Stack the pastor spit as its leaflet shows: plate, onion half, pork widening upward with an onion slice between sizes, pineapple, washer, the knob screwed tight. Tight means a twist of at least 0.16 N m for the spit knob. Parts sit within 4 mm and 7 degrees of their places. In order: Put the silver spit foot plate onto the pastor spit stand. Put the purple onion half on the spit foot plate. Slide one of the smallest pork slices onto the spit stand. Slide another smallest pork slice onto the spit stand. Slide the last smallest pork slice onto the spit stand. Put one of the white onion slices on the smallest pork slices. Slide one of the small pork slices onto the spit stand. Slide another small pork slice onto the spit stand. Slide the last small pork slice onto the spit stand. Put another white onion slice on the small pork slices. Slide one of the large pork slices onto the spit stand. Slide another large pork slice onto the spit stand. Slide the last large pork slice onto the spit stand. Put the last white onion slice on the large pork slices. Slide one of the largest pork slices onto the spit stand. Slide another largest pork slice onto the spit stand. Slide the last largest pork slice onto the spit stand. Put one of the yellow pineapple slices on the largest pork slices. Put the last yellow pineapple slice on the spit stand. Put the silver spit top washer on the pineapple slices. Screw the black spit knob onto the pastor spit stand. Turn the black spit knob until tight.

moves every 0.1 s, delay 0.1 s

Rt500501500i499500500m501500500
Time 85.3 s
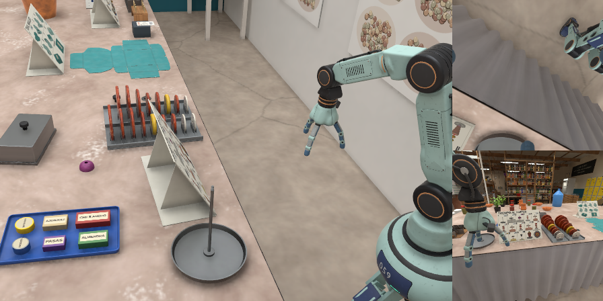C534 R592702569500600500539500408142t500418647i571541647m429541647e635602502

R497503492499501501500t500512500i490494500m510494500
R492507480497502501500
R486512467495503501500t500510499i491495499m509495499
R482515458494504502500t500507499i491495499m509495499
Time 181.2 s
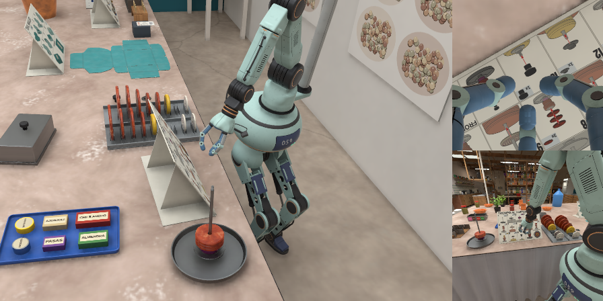C534 R496732597459587472449453428028t500477646i519511647m481511647e561606644

R481502561509513491500
R480503564508514491500
R481503563507514490500
R482503562507515489500
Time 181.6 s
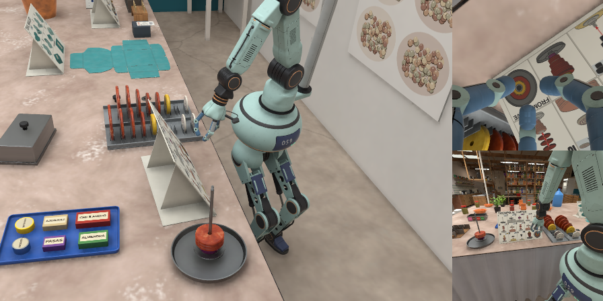C534 R491733621467593487432467434028t500477646i519511647m481511647e558604650

R483504561506516488500
R482504561505517488500
R482504561503517488500
R482504559502516488500
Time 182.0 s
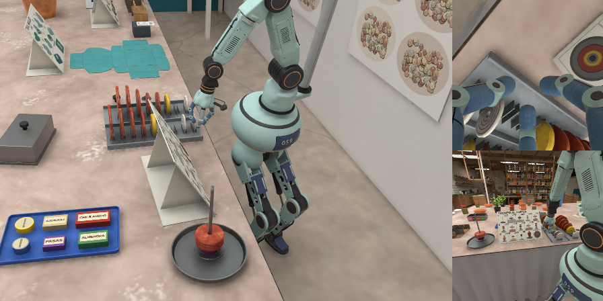C534 R483735651485599500413487453028t500477646i519511647m481511647e546604659

R483504555501515489500
R484504548500513491500
R488504537500509494500
R492503525500506497500
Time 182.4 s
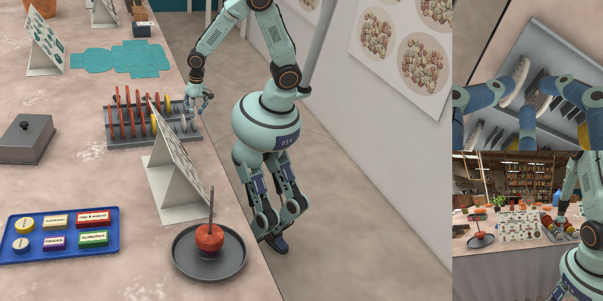C534 R478737672499600500405499470028t500477646i519511647m481511647e534607667

R495501513
hold
hold
hold
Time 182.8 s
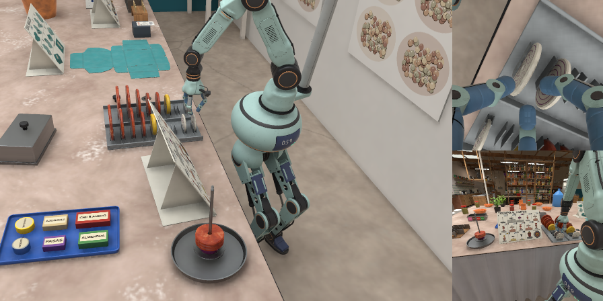C534 R477737675500600500404500473028t500477646i519511647m481511647e532608669

R500510500
R499521500500501499500
R499522500
R499517501
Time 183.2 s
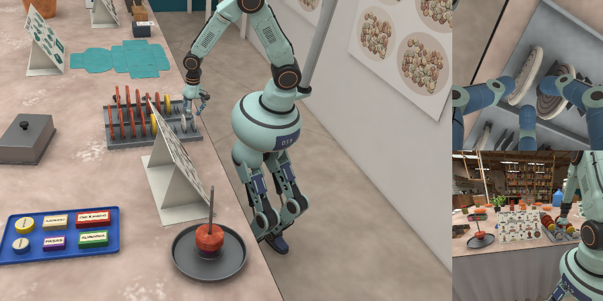C534 R476743675501600500404501474028t500477646i519511647m481511647e529610669

R500510501
hold
hold
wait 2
Rt500505500i496497500m505497500
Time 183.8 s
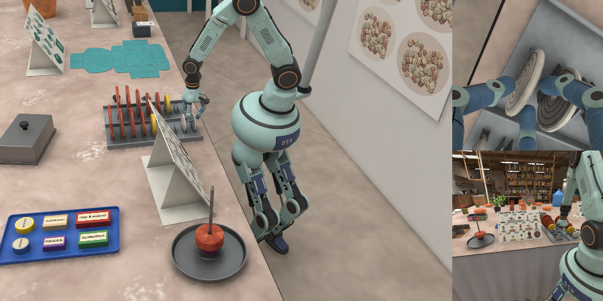C534 R476746676501600500404501474028t500477646i519511647m481511647e525612669

hold
Rt500505500i496497500m505497500
Rt500505500i495498500m505497500
Rt500505500i495498500m505497500
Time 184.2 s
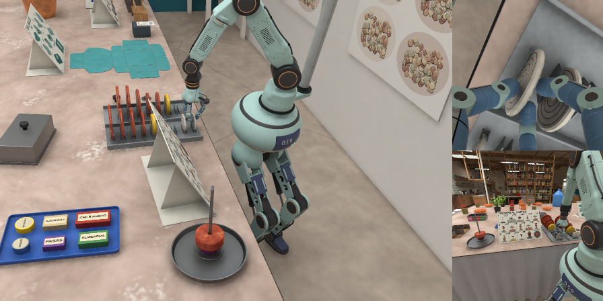C534 R476746676501600500404501474016t500484646i514508647m486508647e525612669

Rt500505500i495497500m505497499
Rt500501500i495497500
Rt500499500i495497500m501499499
Ri495496499
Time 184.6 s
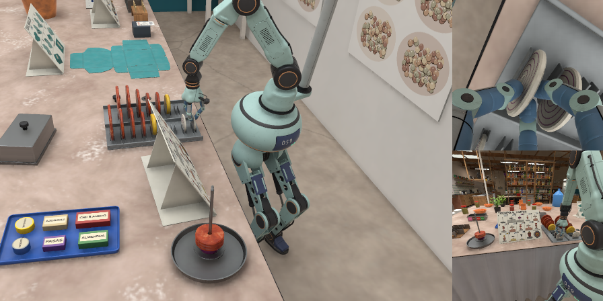C534 R476746676501600500404501474010t500486647i510506647m490506647e525612669

Ri496497499
Rt500506498i496497497m505497498
Rt500510496i493495495m509495496
R500498499t500511495i491494494m511494494
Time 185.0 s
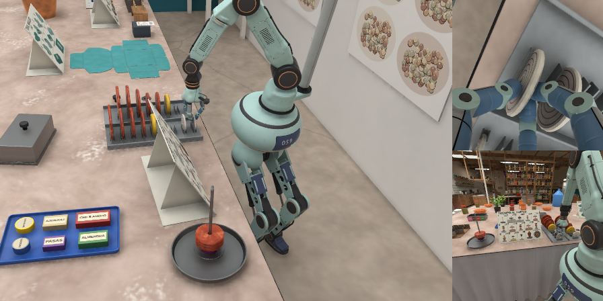C534 R476746676501600500404501474006t500486647i507505647m492505646e525612669

R501489499i491493494m508494495
R501477498500499501500
R503466491500497503500m507493495
R506461480501495504500
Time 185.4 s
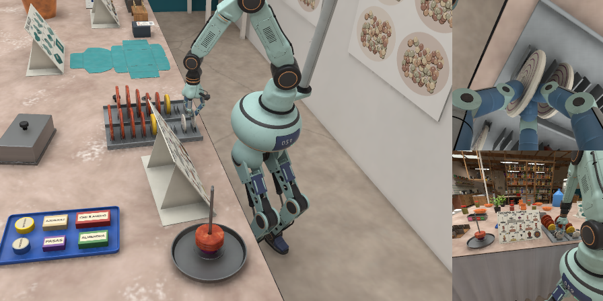C534 R477739674499600500404499472004t500487646i506505646m493505645e529609669

R511469463501492508500
R514479449500488512500i491493494m508494495
R515484444499486514500
R515484442497485515500
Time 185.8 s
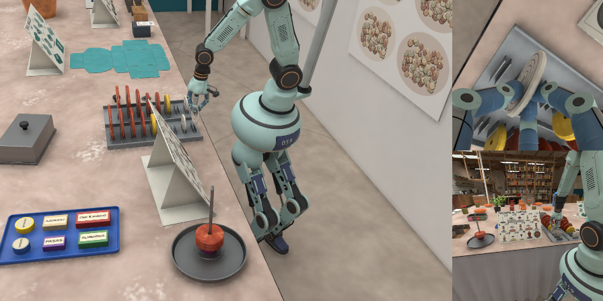C534 R481726656484599500410486459004t500487647i506505646m493505645e548602663

R515485442495486515500
R514485442494486515500
R513485442493485514500
R512485442492486513500
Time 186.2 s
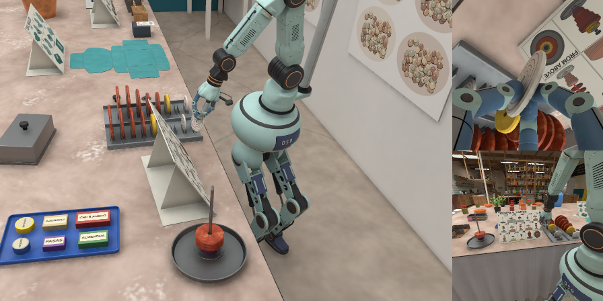C534 R486719631463592489427464442004t500487647i506505646m493505645e565600660

R512485440491486512500
R513486439490487511500
R514486440489488511500
R515486438488488510500
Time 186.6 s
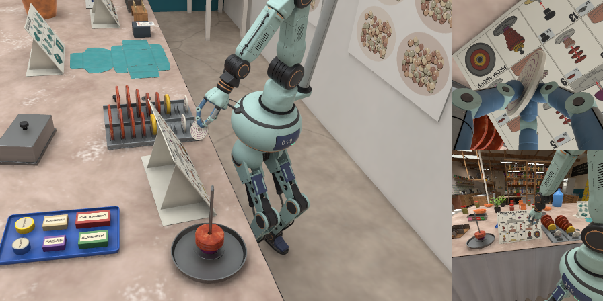C534 R491712602450580467450442435004t500487647i506505646m493505645e571600658

R515486437488489509500
R515486437488489509500
R515487438487490508500
R514487439486491507500
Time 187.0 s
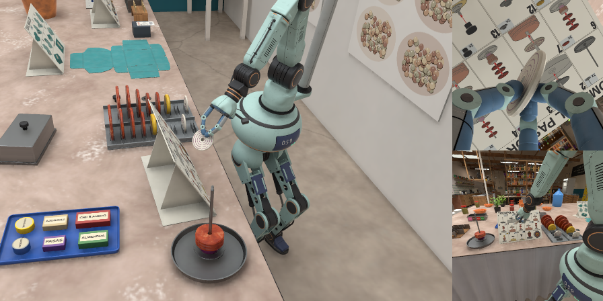C534 R496706575447566447468426440004t500487647i506505646m493505645e571602652

R513486439485491507500
R511485440485492507500
R509485439484492507500
R508485440483493506500
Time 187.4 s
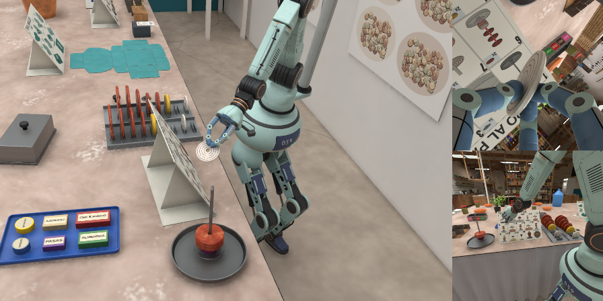C534 R501699547448547428483412455004t500487647i506505646m493505645e568606641

R506485440483494505500
R505485440483494505500
R503486440482494506500
R502488440481494505500
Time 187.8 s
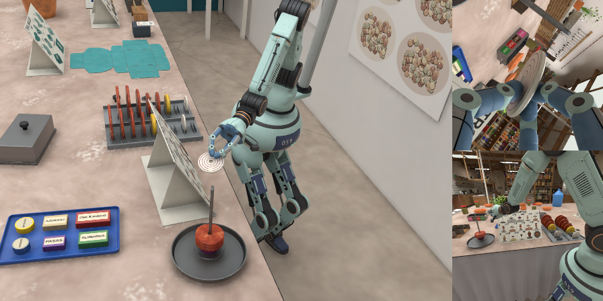C534 R503691521452523415494403477004t500487647i506505646m493505645e564616628

R502491444482494504500
R502494451484495504500
R501497462488496504500
R501500475492497503500
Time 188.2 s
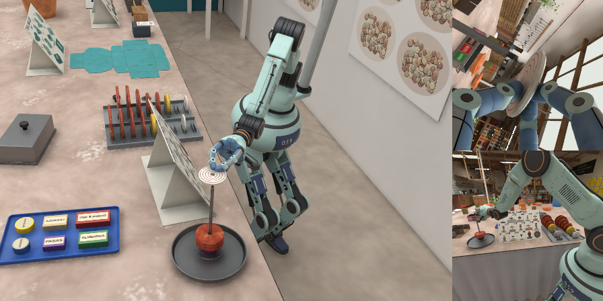C534 R505687501457503410499400497004t500487647i506505646m493505645e561626617

R499501488495499501500
R498501497
R499500500
hold
hold
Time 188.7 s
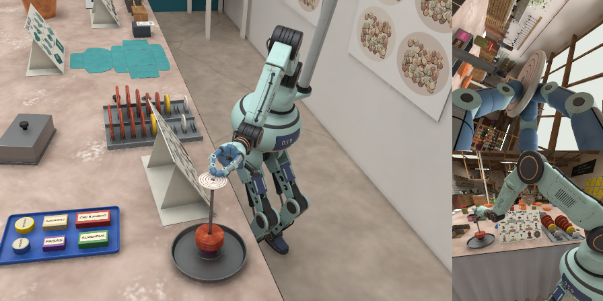C534 R505687496459497409501400503004t500487647i506505646m493505645e559632612

R499503500
R499505501501500500500
R500505501502500500500
R500505501502500499500
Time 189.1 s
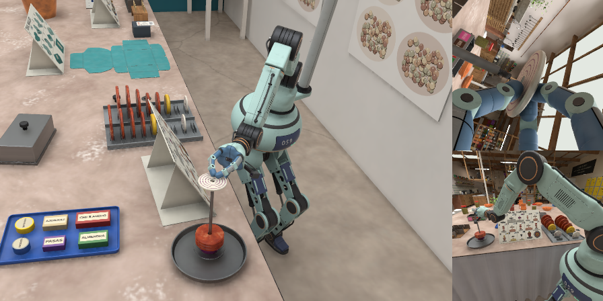C534 R504689496459498409501400502004t500487647i506505646m493505645e559632612

R500505501502500499500
R500506501
R500506500501500500500
R500506500
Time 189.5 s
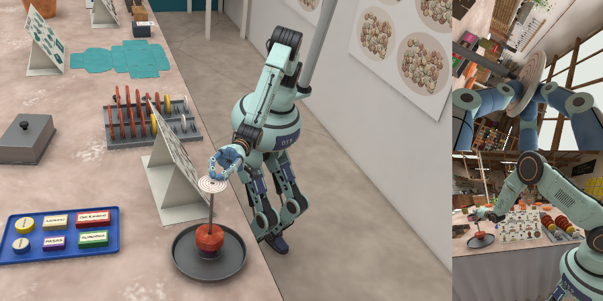C534 R505691496459500409500400500004t500487647i506505646m493505645e559632611

R500506500
R500506500
R500505500
R500505500
